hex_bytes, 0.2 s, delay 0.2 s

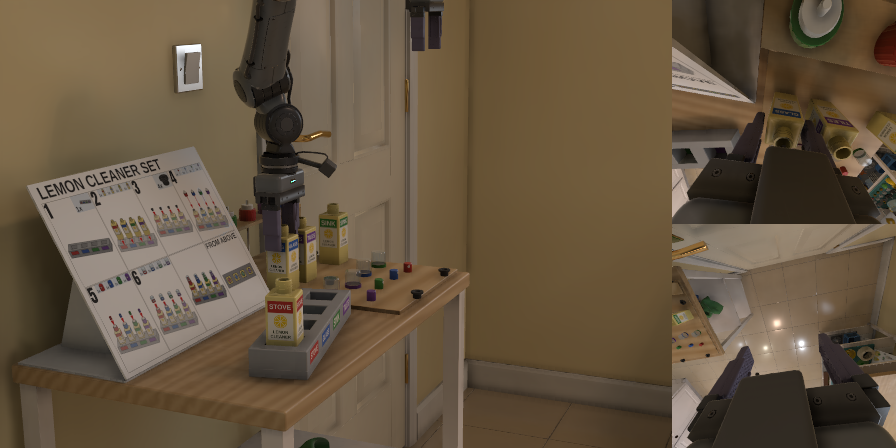R 203 96 2367, 0 100 0, 43 0 90, 94. L -101 408 1776, 0 100 0, 42 0 91, 54. Base. Camera 505, 0 21 98, 100 1 0

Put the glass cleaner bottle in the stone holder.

800800800800800800000800800800800800800A6C800800800
